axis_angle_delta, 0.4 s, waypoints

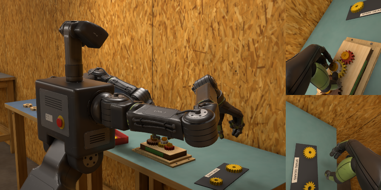R 426 -395 1040, 4 -2 -100, 94 -35 4, 42, tips 16 19 124, 24 75 125, 7 75 125, -10 40 66, -21 39 60. L 441 -48 928, -1 0 -100, -81 59 1, 17, tips 17 -24 106, 17 -70 108, 7 -43 75, -10 -40 66, -22 -39 60. Base. Camera -696 -1158 1453, 66 72 -20, 74 -67 0

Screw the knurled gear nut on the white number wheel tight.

right position: 0.0 -0.1 0.0; rotation: 0.93 -0.37 -0.05 0.1; gripper: 4.2; thumb: 0.0 0.0 0.0; index: 0.0 0.0 0.0; middle: 0.0 0.1 0.0; little: 0.0 0.0 -0.1
left position: -0.1 -0.1 0.0; rotation: 0.02 0.00 1.00 52.1; gripper: 1.7; thumb: 0.0 0.0 0.0; index: 0.0 0.0 0.0; middle: 0.0 0.0 0.0; ring: 0.0 0.0 -0.1; little: 0.1 0.0 0.0
base: 0.0 0.0 0.0
